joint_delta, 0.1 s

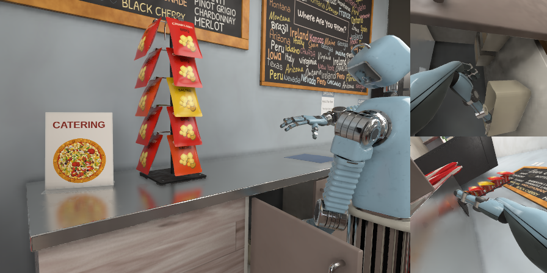R joints 67 100 -67 124 -14 22 84, 456 -134 1244, 47 22 -85, 19 92 34, 88, tips 107 88 73, 26 183 112, 6 201 111, -15 184 111, -38 172 84. L joints 15 -3 -46 52 -71 -24 40, 485 -70 717, 55 44 -71, -63 78 0, 108, tips 16 -23 127, 25 -155 127, 7 -156 127, -11 -156 122, -27 -155 104. Torso joints 511. Camera -322 997 1361, 81 -58 -9, -58 -81 1

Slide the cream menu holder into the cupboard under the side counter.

R481490510495492497501501t500499500i500500501m500500500r500500500l500500500 L507494495470467502545500t500500500i500499500m500499500r500500500l500499499 T524
